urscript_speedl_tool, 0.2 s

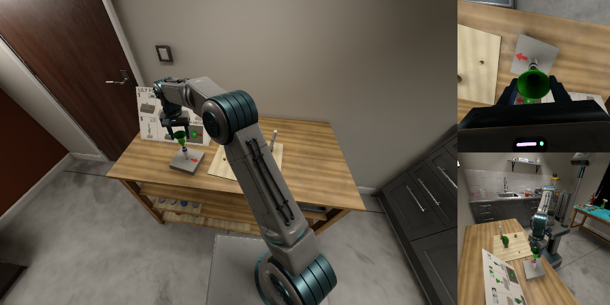R -220 508 552, 0 100 1, -100 0 -8, 58. Camera 1520, 0 75 66, 100 0 0

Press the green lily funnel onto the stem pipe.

speedl(in_tool([-0.005, -0.003, 0.054, 0.02, 0.00, 0.00]), a=5)
rq_move(148)
